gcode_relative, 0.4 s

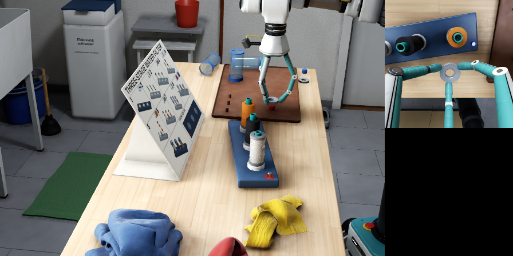R 522 -2 970, -1 0 -100, -74 -67 1, 37, tips 0 -22 199, 22 13 199, -23 13 199. Base. Camera 1021 1438 1642, -16 -88 -46, -98 18 0

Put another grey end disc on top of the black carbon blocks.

G91 G1 X49.1 Y47.1 Z13.5 A0.0 B0.0 C0.0 S22.5
